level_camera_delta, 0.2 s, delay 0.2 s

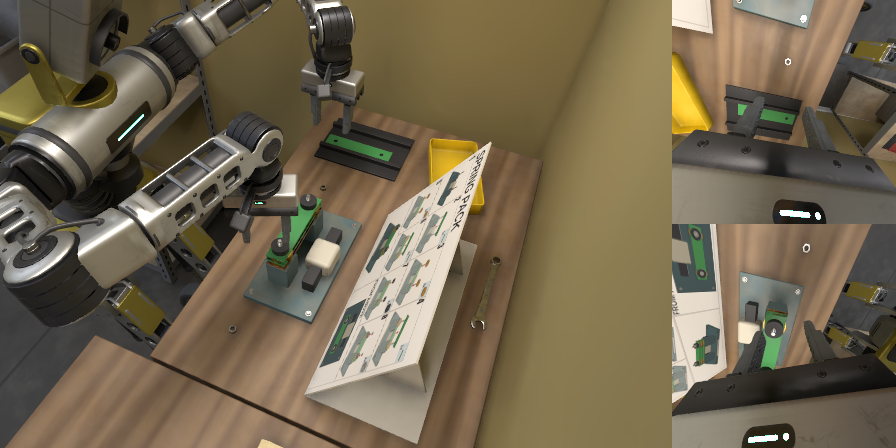R -100 667 518, -1 100 0, -100 -1 -4, 54. L 7 666 808, 0 100 0, -92 0 40, 54. Base. Camera 823, 2 78 63, 100 -2 0

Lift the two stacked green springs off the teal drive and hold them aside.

R531500547500537499500 L500500500 B500500500
